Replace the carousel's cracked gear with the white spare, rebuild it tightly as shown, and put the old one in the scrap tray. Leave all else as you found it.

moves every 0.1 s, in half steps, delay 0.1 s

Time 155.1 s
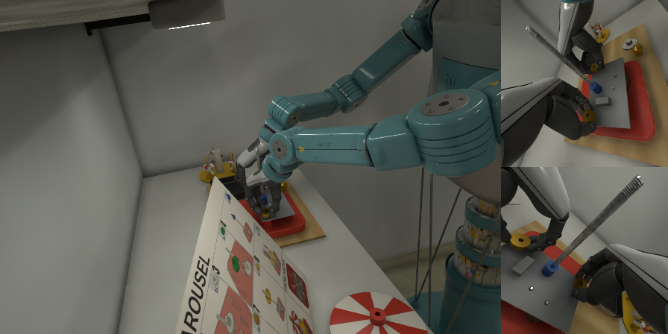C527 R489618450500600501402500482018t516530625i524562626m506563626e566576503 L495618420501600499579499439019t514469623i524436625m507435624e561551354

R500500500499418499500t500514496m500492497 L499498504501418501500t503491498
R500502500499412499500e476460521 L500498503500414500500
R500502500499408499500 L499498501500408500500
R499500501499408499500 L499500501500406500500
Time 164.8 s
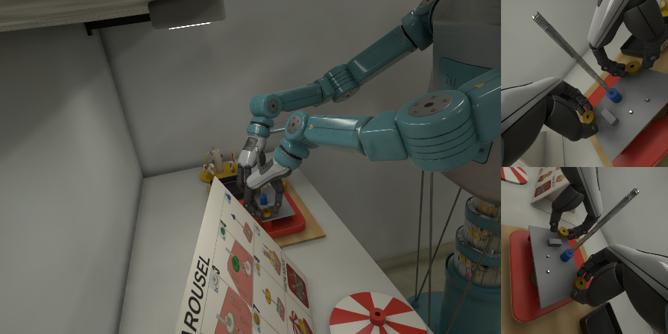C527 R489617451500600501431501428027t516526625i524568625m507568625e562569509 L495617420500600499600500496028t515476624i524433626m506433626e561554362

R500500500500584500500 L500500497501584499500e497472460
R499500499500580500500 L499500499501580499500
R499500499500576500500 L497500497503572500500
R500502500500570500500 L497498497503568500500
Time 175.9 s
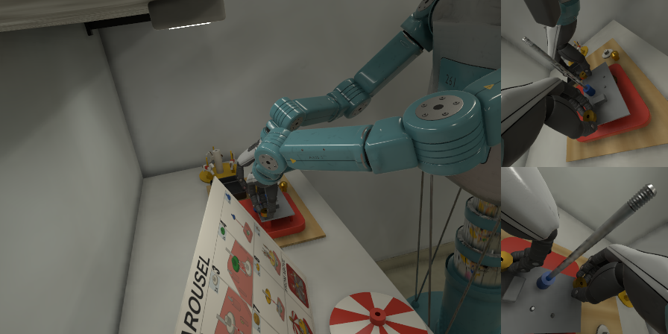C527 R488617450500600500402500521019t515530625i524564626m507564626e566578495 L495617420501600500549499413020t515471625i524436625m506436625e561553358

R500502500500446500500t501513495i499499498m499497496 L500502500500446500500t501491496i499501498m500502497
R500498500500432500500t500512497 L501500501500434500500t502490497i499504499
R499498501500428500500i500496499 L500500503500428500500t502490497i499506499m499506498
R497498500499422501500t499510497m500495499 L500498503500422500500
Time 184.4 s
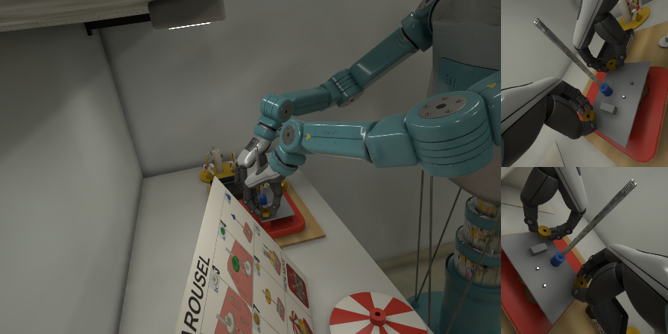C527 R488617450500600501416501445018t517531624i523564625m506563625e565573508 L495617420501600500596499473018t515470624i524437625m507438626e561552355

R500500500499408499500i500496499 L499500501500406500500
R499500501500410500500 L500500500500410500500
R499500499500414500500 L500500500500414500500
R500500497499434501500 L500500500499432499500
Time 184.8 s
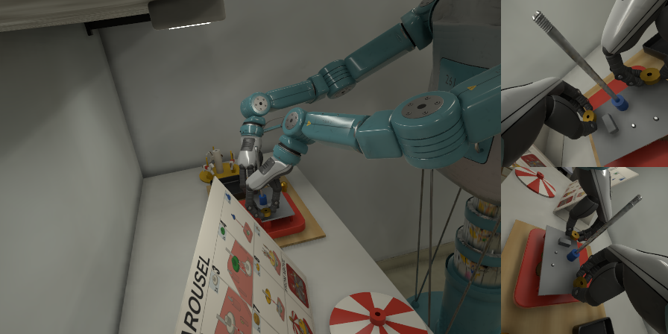C527 R488617451500600501459501409018t516530624i524563625m506563625e558565506 L495617420500600501595500530018t515471624i524438625m506438626e561556368

R501500499497466500500 L500500500499466499500
hold
R500500497t499508498i499498500m500495499
Rt498506498i499500500m500496499
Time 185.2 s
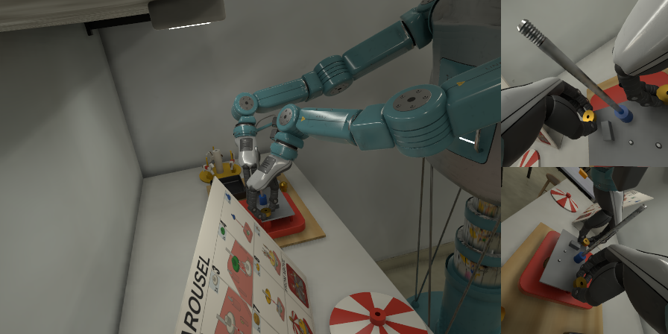C527 R488617450500600499488499401018t516530624i524563625m506563625e554560497 L495617420500600501582499558018t515471624i524438625m506438626e562556379

Rt498507498i499499500
Rt499504499i500499500m500498499 Lt501493499i499503500m500504499
Rt500501500i501500500m500500499 Lt500501500i500501500m500501500
R500500500501520501500t500499500i501501500m500501500 L500500500500520500500i500499500m500499500e495496473
R500502500503554500500t500499500i500502500m500502500 L500500500500554500500t500501500i500498500m500498500
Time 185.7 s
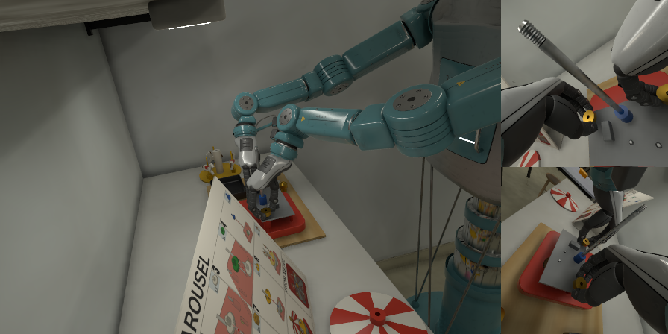C527 R488617450500600500487500401020t516528624i524563625m506563625e554560497 L494617420500600500583500556020t515472625i524437626m506438626e562556379

R503502500501578499500t500498500i500503500m500503500e542548560 L500500500500578500500t500501500i500497500m500497500
R501500499497590500500t500498500i500503500m500503500e546552542 L500500500500590500500t500502500i500497500m500497500
R500498500499596501500t500497500i500503500m500503500 L500500500501596499500t500504500i500495500m500494500
R499498501499596501500m500503500 L501500499501594499500t500503500
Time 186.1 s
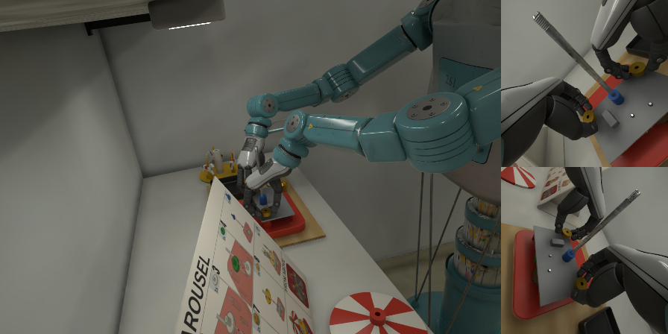C527 R488617450500600501435501424025t515526624i524567625m506567625e561568507 L495617420500600499600500502025t515474625i524434626m506434626e561555364

R499500499499588501500t500498500i500502500 L501500499503588500500m500496500e497474452
R499500499500584500500 L499500499501584499500m500499499
R500500500500578500500 L496498499501578499500
R500502500500574500500i500501500 L496498499503572500500
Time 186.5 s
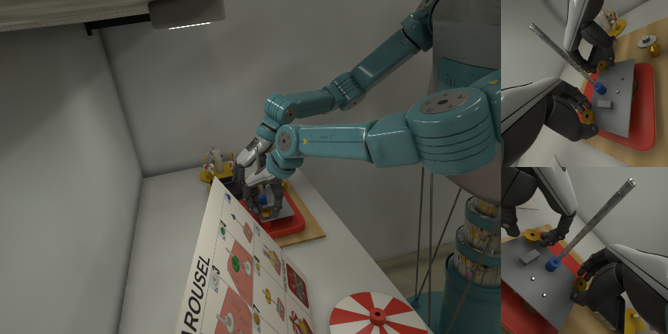C527 R488617450500600500403500477030t515524624i524569625m506569625e566575506 L495617420501600499581498442031t515476625i524430626m506430626e561551354

R500502500501570499500 L497498500501568501500
R500502500501554499500 L500500500501554501500
R500500500503528500500 L501500501501528501500
L500500500500508500500
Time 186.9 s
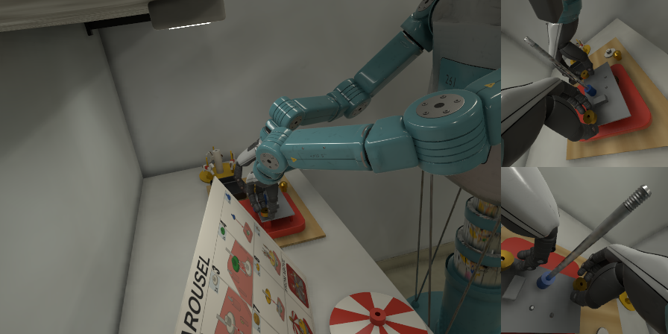C527 R488617450500600499402500518030t515524624i524570625m506569625e566578496 L494617420500600500552500415031t515476625i524430626m506430625e561552357

hold
hold
R500502500t500506500i500496500m500495500 L500500500t500493500i500507500m500505500
Rt500511500i500490500m500489500 Lt500488500i500513500m500511500
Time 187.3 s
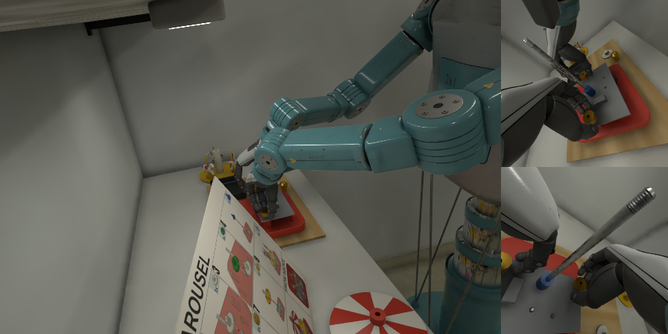C527 R488617450500600500402500522030t515524624i524569625m506569625e566578495 L494617420501600500549500413031t515476625i524430626m506430625e561553358

R501502501500498500500t500512500i500489500m500488500 Lt500488500m500512500
Rt500500499i499501500m500501500 L500500500500498500500t500500499i500505499m500505500
R500500500499492499500t500506497i499502499m500500497 L500500500500492500500t501494498i499505498m500501499
R500498500500486500500t501512495i499499498m500497496 L500498500500486500500t502487496i498507497m500503497
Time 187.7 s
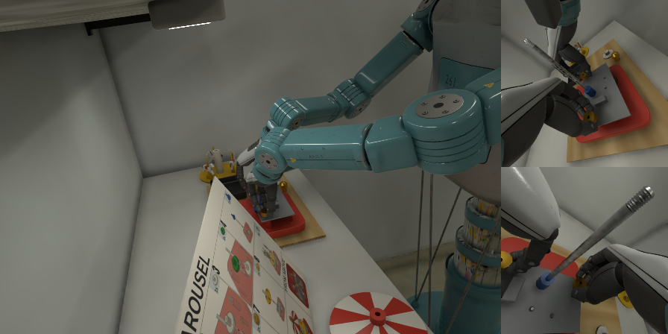C527 R488617450500600500402500520020t515529625i524564625m506564626e566578495 L494617420500600500550500413019t514472625i525438626m506438626e561552358

R500496500500474500500t501514496i499496498m500494497 L501496499500474500500t502481495i498509497m500506497
R499496501500462500500i499494499m500493498 L500496500500462500500t503480494i498510497m500507497
R499496501499448501500 L500496500500448500500t503482495
R499496501499438501500t499513496 L500496500500438500500
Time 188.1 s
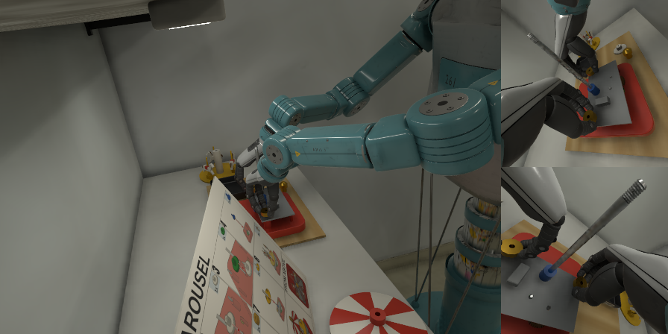C527 R488617450501600501400501498018t517531624i523564625m506564625e567578499 L495617420501600500568499427017t514470625i525438626m506438625e561551354

R500496500500430500500 L500498500500430500500
R500498500500416500500 L500498500500416500500
R500498500499406499500 L500500500500406500500
R499498501499402499500 L499500501500400500500
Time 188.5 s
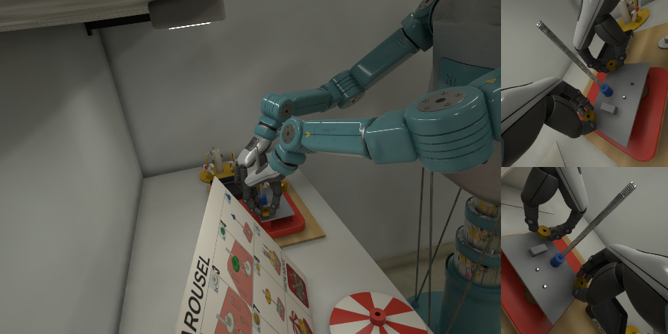C527 R489617450500600501416501446018t515531624i523563625m506564625e566574507 L495616420501600500596499473017t514470625i525438626m507438625e560550355

R497498500499402499500 L499498501500400500500
R499498499497406500500 L500500500499406501500e500506586
R499496499497412500500 L500500500499412501500
R499494499499440501500 L500498500500440500500t504482494i498511496
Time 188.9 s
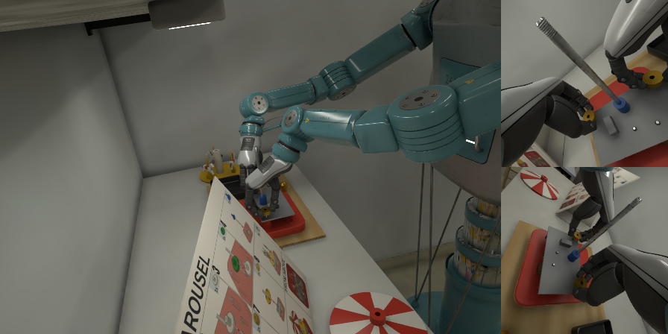C527 R488617451500600500470500405018t515531624i523563625m506564625e558565504 L494616420500600501591500541017t514470625i525438626m507438625e560554369

hold
R501496499 L501498499
hold
R500500500 L500500500
